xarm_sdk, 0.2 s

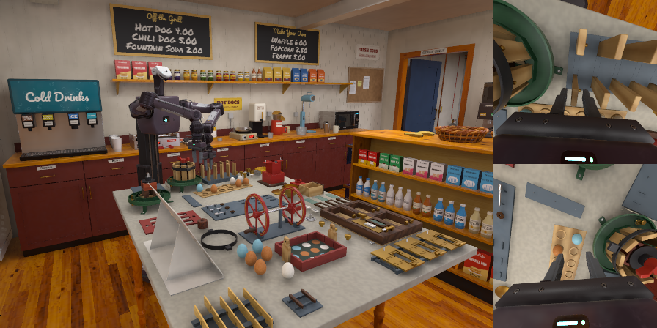R 538 -180 220, 0 0 -100, -100 8 0, 43. L 454 34 119, 0 0 -100, 36 93 0, 29. Base. Camera 1755 -1641 621, -49 84 -22, 86 51 -1
right.set_servo_cartesian([537.7, -180.1, 220.0, -180.0, 0.0, -94.7])
right.set_gripper_position(330)
left.set_servo_cartesian([453.8, 34.1, 118.7, 179.9, -0.2, 159.1])
left.set_gripper_position(226)
base.move(0.0, 0.0, 0.0)

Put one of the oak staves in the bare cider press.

right.set_servo_cartesian([537.5, -180.2, 220.2, -180.0, 0.0, -94.7])
left.set_servo_cartesian([453.6, 34.6, 118.7, 179.8, 0.0, 159.1])
left.set_gripper_position(2)
base.move(0.1, -0.1, 0.0)
